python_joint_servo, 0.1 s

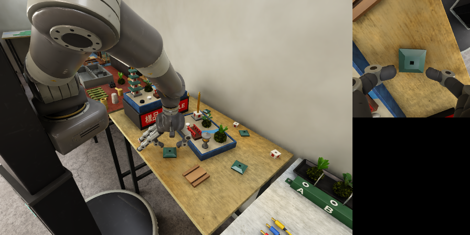R joints 108 56 65 137 -94 58 -123, 294 -258 45, -1 2 -100, -57 82 2, 52, tips 0 -39 161, 30 125 156, 0 37 164, -30 125 157. Torso joints 782. Base. Camera -175 -585 581, 70 44 -56, 54 -84 0
arm.servo_j([1.877, 0.980, 1.142, 2.396, -1.646, 1.018, -2.144])
arm.gripper.move(0.052)
arm.move_thumb(0.000, -0.039, 0.161)
arm.move_index(0.030, 0.125, 0.156)
arm.move_middle(0.000, 0.037, 0.164)
arm.move_ring(-0.030, 0.125, 0.157)
torso.move(0.782)
base.move(0.000, 0.000, 0.000)

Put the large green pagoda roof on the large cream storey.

arm.servo_j([1.822, 0.951, 1.065, 2.391, -1.627, 0.947, -2.111])
arm.move_middle(0.000, 0.036, 0.164)
arm.move_ring(-0.030, 0.126, 0.156)
